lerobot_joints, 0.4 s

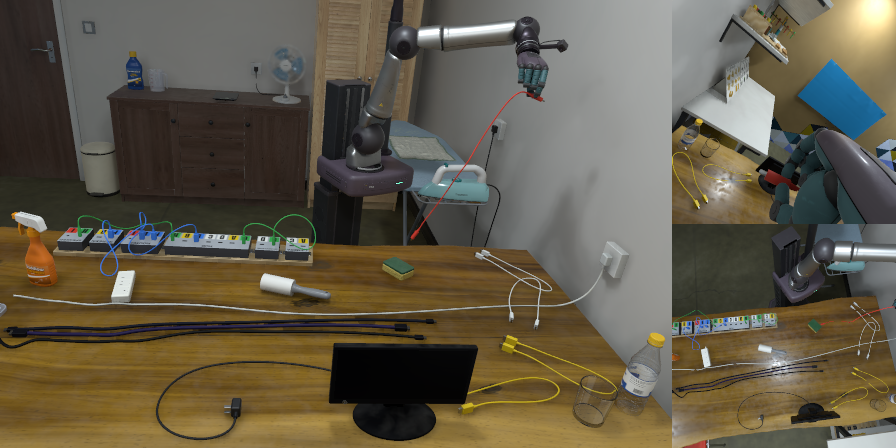R joints -12 19 37 63 114 -89 -105, 561 183 1388, 25 -19 -95, 78 -54 31, 0, tips 18 35 106, 19 56 108, 7 45 63, -10 42 56, -22 42 51. Torso joints 736. Base. Camera 1484 -1011 1647, -76 48 -43, 51 86 7
{"j1.pos": -12.1, "j2.pos": 18.9, "j3.pos": 37.4, "j4.pos": 63.5, "j5.pos": 114.2, "j6.pos": -89.2, "j7.pos": -105.3, "grip.pos": 0, "thumb_x.pos": 18.3, "thumb_y.pos": 35.4, "thumb_z.pos": 106.2, "index_x.pos": 18.6, "index_y.pos": 55.8, "index_z.pos": 108.2, "middle_x.pos": 6.6, "middle_y.pos": 44.9, "middle_z.pos": 63.0, "ring_x.pos": -10.1, "ring_y.pos": 42.1, "ring_z.pos": 56.1, "little_x.pos": -22.1, "little_y.pos": 41.6, "little_z.pos": 50.9, "t1.pos": 735.8, "forward.pos": 0.0, "left.pos": 0.0, "turn_left.pos": 0.0}

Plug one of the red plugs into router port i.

{"j1.pos": -11.6, "j2.pos": 18.6, "j3.pos": 37.2, "j4.pos": 63.1, "j5.pos": 114.0, "j6.pos": -89.3, "j7.pos": -106.7, "grip.pos": 0, "thumb_x.pos": 19.1, "thumb_y.pos": 47.1, "thumb_z.pos": 99.9, "index_x.pos": 20.7, "index_y.pos": 44.5, "index_z.pos": 100.9, "middle_x.pos": 6.6, "middle_y.pos": 44.2, "middle_z.pos": 63.5, "ring_x.pos": -10.0, "ring_y.pos": 42.1, "ring_z.pos": 56.1, "little_x.pos": -21.4, "little_y.pos": 41.6, "little_z.pos": 51.6, "t1.pos": 735.8, "forward.pos": -0.2, "left.pos": -0.1, "turn_left.pos": 0.0}
